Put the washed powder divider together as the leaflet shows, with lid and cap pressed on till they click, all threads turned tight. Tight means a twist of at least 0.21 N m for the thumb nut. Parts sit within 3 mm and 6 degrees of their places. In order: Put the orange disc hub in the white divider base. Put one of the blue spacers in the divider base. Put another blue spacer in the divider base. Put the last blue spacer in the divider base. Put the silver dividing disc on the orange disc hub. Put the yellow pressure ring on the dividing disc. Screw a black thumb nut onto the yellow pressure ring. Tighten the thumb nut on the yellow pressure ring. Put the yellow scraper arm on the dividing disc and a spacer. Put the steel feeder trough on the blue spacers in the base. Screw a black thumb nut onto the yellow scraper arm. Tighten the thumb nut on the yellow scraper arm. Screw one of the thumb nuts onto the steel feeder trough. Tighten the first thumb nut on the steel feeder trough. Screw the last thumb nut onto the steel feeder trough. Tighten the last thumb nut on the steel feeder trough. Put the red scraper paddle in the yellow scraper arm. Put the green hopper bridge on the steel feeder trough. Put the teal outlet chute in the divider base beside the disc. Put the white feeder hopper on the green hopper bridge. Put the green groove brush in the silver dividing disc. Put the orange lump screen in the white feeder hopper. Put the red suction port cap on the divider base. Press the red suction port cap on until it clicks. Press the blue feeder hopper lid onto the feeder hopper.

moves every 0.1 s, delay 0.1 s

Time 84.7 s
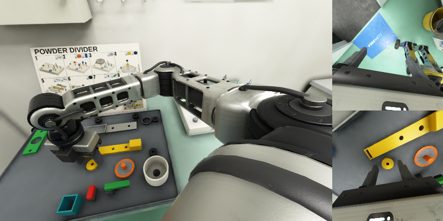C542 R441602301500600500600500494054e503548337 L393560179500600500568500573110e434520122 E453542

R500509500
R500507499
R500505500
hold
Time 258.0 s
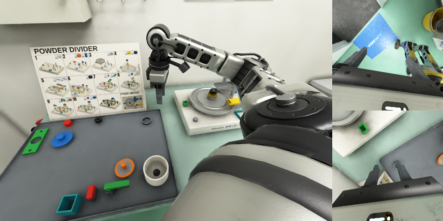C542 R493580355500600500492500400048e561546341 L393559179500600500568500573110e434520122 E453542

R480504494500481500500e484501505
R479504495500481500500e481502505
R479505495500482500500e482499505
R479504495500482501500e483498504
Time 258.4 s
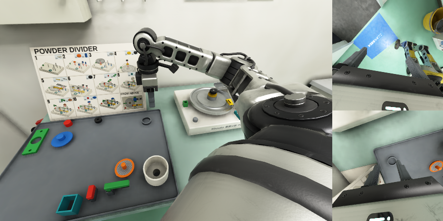C542 R485581353501600500517500402048e555546343 L393559179500600500568500573110e434520122 E453542

R479504495500481501500
R479505496500481500500
R479504496500482500500
R479504496500482500500e481499502
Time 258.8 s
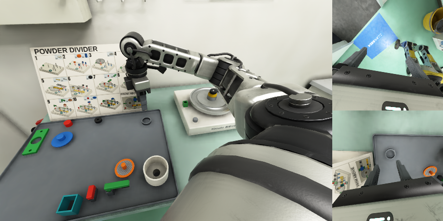C542 R476583351500600500545500410048e546547345 L393560179500600500568500573110e434520122 E453542

R479504496500481500500e482493503
R478504497500481500500
R478504497500482501500
R478504497500482501500
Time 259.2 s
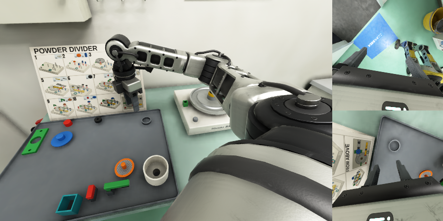C542 R465585349500600500570500429048e535545346 L393559179500600500568500573110e434520122 E453542

R479504498500482500500
R479504498500481500500
R479505498500481500500
R478504499500482500500
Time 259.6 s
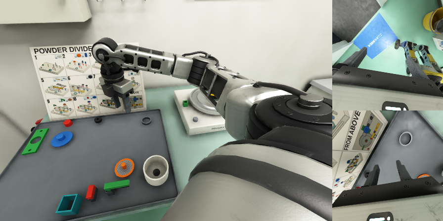C542 R456587348501600500588499452048e526546345 L393559179500600500568500573110e434521122 E453542

R478504499500482501500
R478504499500481501500
R478505500500481500500
R478504500501482500500
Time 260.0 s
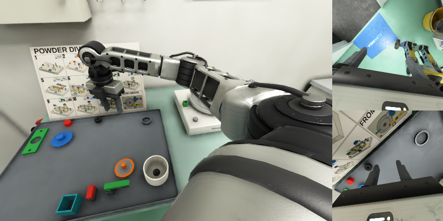C542 R446589348500600499598499479048e517545343 L393559179500600500568500573110e434521122 E453542

R478504500501482501500
R476505501500482501500
R472506502500485500500
R470508502500490500500
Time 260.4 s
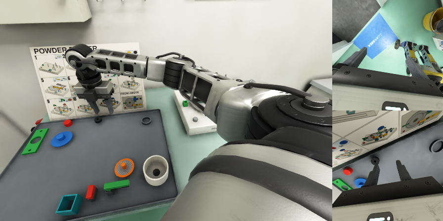C542 R435591348500600500600500504048e506544339 L393559179500600500568500573110e434521122 E453542

R476512501500494500500
R485514501500496500500
R493513501
R497509501
